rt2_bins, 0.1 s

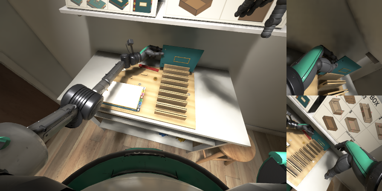R 412 -269 413, 0 0 -100, 100 0 0, 96, tips 15 -12 123, 21 106 124, 4 106 125, -13 107 122, -28 104 102. L 653 -95 158, -13 -99 -7, -99 13 -1, 0, tips 14 -41 124, 23 -52 125, 4 -53 125, -10 -40 64, -21 -40 57. Base. Head 1 52. Camera 103 2 525, 55 1 -83, 2 -100 0

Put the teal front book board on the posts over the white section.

0 128 128 128 128 128 128 0 128 128 128 128 128 128 128 128 128 128 128 128 128 128 128 128 129 133 128 128 128 255 128 128 128 128 128 128 128 128 128 128 128 127 128 128 128 128 128 128 128 128
